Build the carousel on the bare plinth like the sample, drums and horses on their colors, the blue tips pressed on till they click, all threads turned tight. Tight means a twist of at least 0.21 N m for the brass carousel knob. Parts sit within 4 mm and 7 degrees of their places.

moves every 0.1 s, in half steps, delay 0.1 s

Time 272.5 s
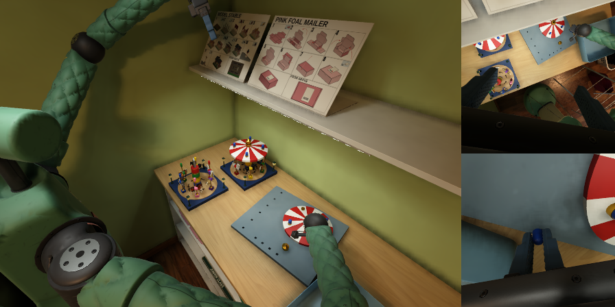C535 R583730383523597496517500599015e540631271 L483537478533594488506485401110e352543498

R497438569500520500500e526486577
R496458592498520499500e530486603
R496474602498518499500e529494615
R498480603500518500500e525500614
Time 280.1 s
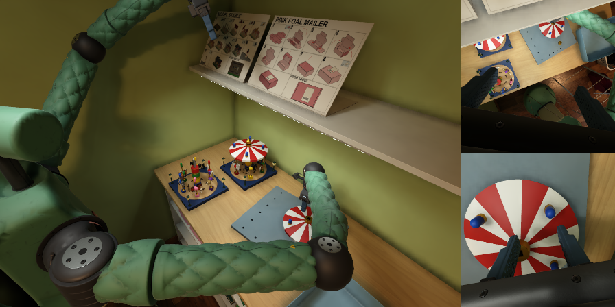C535 R583719441500600501563499578054e549633323 L484536478533594488506485401110e352543498

R499496440
R499496466
R498498483
hold
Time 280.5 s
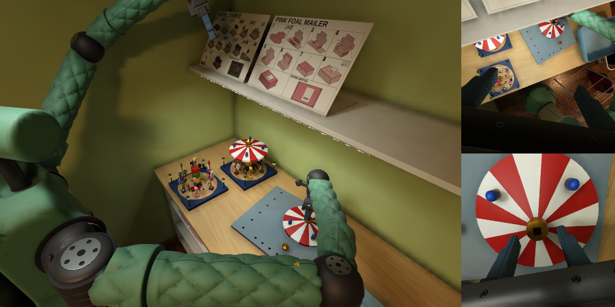C535 R583719429500600500563500578054e549632310 L483537478533594488506485401110e352543498

hold
R496494499
R496498499
R498514499
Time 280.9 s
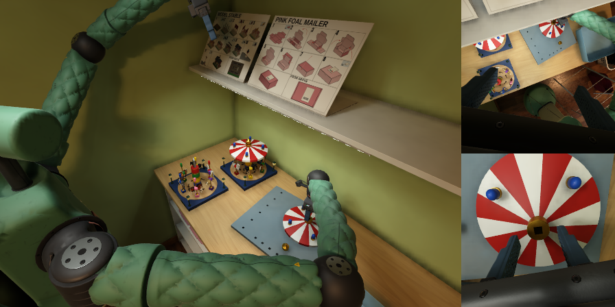C535 R583719429500600500563500578054e548632310 L483537478533594488506485401110e352542498

R498532499498500499500
R497536500
R496530499
R496514499
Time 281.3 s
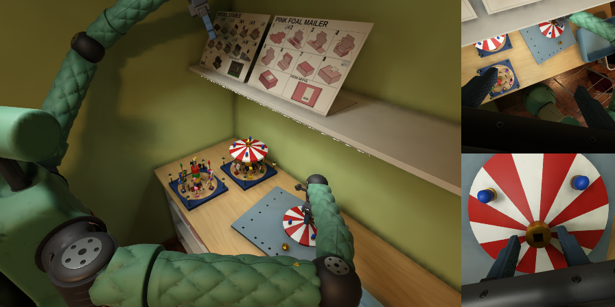C535 R583726429500600499563500578054e548635312 L483537478533594488506485401110e352543498

hold
hold
R498494499500500500460
R498496499500500500460
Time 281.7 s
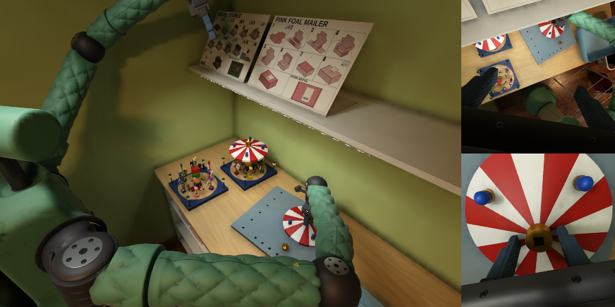C535 R583727429500600500563500578054e548635312 L483536478533594488506485401110e352542498

R497496500500500500460
R497496500500500500460
R497496500500500500490
R497496500500500500490
R497492500500500500490
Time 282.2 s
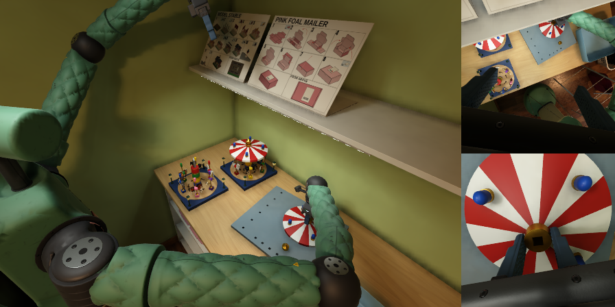C535 R583727429500600500563500578035e548636312 L483537478533594488506485401110e352543498

R496478499
R493458502
R477434510500502500500e502478514
R459418519
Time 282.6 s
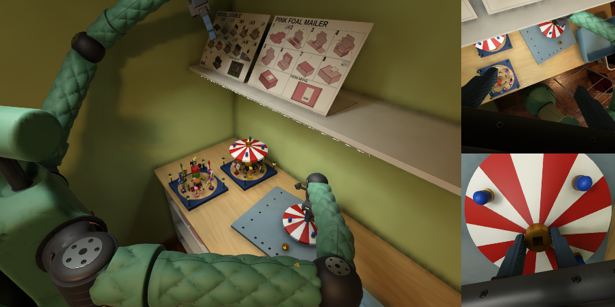C535 R582722430500600500563500578035e548634311 L483537478533594488506485401110e352543498

R437422532500502500500
R418440542500504500500
R407454549
R407460549500502500500e501490550
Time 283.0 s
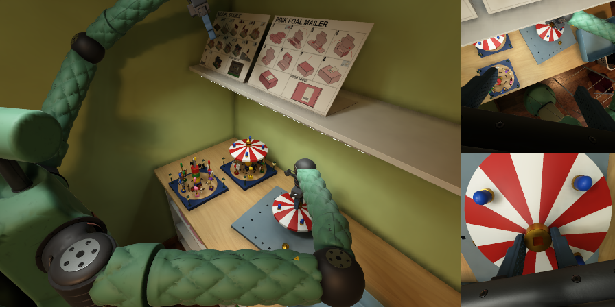C535 R568708437500600500565500576035e549628313 L483536478533594488506485401110e352543498

R407462549500502500500e499486556
R406460548500504500500e498486560
R404462547
R406460548500502500500
